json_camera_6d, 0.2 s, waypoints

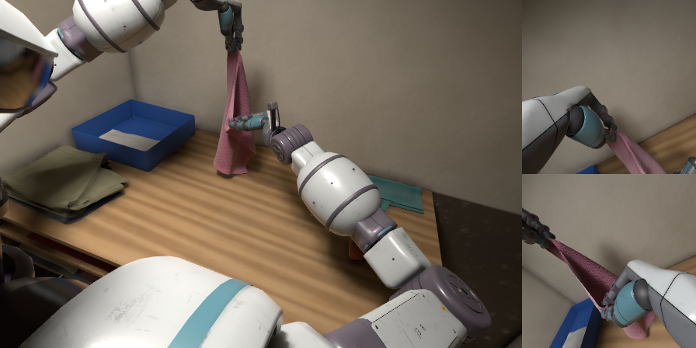R -72 -154 941, -89 -5 46, 43 -45 78, 0, tips 22 45 154, 30 62 155, 5 58 153. L -81 -373 890, 11 67 73, -36 71 -60, 0, tips 23 -50 154, 32 -67 156, 5 -59 154. Base. Camera 683, 9 -81 -58
{"right": {"position": [-0.072, -0.154, 0.941], "rotation": [-0.165, -0.894, -0.417, 0.434, -0.446, 0.783], "gripper": 0.000, "thumb": [0.022, 0.045, 0.154], "index": [0.030, 0.062, 0.155], "middle": [0.005, 0.058, 0.153]}, "left": {"position": [-0.081, -0.373, 0.890], "rotation": [0.926, 0.199, -0.319, -0.361, 0.714, -0.600], "gripper": 0.000, "thumb": [0.023, -0.050, 0.154], "index": [0.032, -0.067, 0.156], "middle": [0.005, -0.059, 0.154]}, "base": [0.000, 0.000, 0.000]}

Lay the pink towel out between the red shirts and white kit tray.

{"right": {"position": [-0.072, -0.154, 0.941], "rotation": [-0.171, -0.892, -0.418, 0.434, -0.449, 0.781], "gripper": 0.000, "thumb": [0.026, 0.081, 0.138], "index": [0.028, 0.037, 0.143], "middle": [0.007, 0.051, 0.148]}, "left": {"position": [-0.081, -0.373, 0.890], "rotation": [0.927, 0.199, -0.319, -0.360, 0.714, -0.600], "gripper": 0.000, "thumb": [0.026, -0.088, 0.136], "index": [0.028, -0.041, 0.144], "middle": [0.007, -0.049, 0.148]}, "base": [0.000, 0.000, 0.000]}
